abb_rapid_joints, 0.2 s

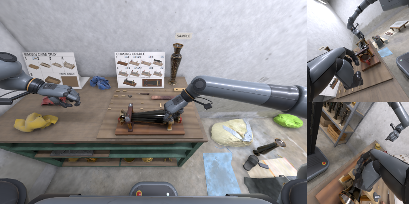R joints 67 76 -69 124 122 -55 -57, 433 -90 150, 0 7 -100, -29 95 7, 5, tips 17 30 108, 25 58 109, 6 45 64, -14 43 57. L joints 66 107 -74 97 159 -73 -89, 458 383 225, 3 -25 -97, -16 95 -26, 8, tips 18 -29 107, 25 -64 109, 6 -44 75, -13 -40 67. Torso joints 628. Base. Head 0 47. Camera 130 0 602, 68 0 -73, 0 -100 0
T_ROB_R: MoveAbsJ [66.9,75.6,-68.7,124.1,121.7,-54.6,-57.5], vmax, fine, tool0;
T_ROB_R: g_MoveTo 5.1;
T_ROB_R: Set_thumb [16.7,29.8,107.7];
T_ROB_R: Set_index [24.9,58.0,109.3];
T_ROB_R: Set_middle [5.6,44.8,63.8];
T_ROB_R: Set_ring [-13.6,43.1,56.7];
T_ROB_L: MoveAbsJ [65.8,107.1,-73.8,97.4,159.1,-73.4,-88.6], vmax, fine, tool0;
T_ROB_L: g_MoveTo 8.4;
T_ROB_L: Set_thumb [17.6,-28.8,107.1];
T_ROB_L: Set_index [25.5,-63.7,108.6];
T_ROB_L: Set_middle [5.6,-43.7,74.8];
T_ROB_L: Set_ring [-13.1,-40.2,66.7];
Set_torso [627.9];
Set_base [0.0,0.0,0.0];
Set_head [0.1,47.1];

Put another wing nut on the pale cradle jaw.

T_ROB_R: MoveAbsJ [67.0,75.6,-68.7,124.1,121.7,-54.7,-57.4], vmax, fine, tool0;
T_ROB_R: g_MoveTo 2.0;
T_ROB_R: Set_thumb [17.2,30.3,107.2];
T_ROB_R: Set_index [24.9,57.0,108.3];
T_ROB_R: Set_middle [5.6,44.3,64.5];
T_ROB_R: Set_ring [-13.5,43.2,56.7];
T_ROB_L: g_MoveTo 8.1;
T_ROB_L: Set_thumb [17.7,-28.7,107.2];
T_ROB_L: Set_index [25.6,-63.7,108.6];
T_ROB_L: Set_middle [5.6,-43.7,74.9];
T_ROB_L: Set_ring [-13.2,-40.3,66.2];
